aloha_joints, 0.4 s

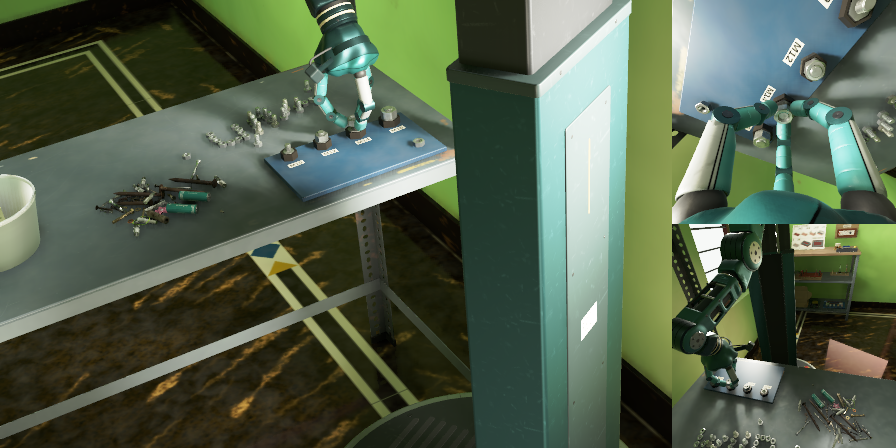R joints 39 25 45 -9 -109 -13, 335 -233 741, 0 0 -100, 90 -44 0, 18, tips 0 -18 152, 15 9 152, -15 8 152. Torso joints 752. Base. Camera -648 1034 1566, 54 -65 -54, -81 -57 -12
[0.688, 0.442, 0.786, -0.163, -1.906, -0.234, 0.12, 0.000, -0.018, 0.152, 0.015, 0.009, 0.152, -0.015, 0.008, 0.152, 0.752, 0.000, 0.000, 0.000]

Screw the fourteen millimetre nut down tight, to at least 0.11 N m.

[0.845, 0.405, 0.852, 0.350, -1.867, 0.529, 0.02, 0.000, -0.009, 0.148, 0.005, 0.003, 0.146, -0.002, 0.001, 0.145, 0.752, 0.000, 0.000, 0.000]
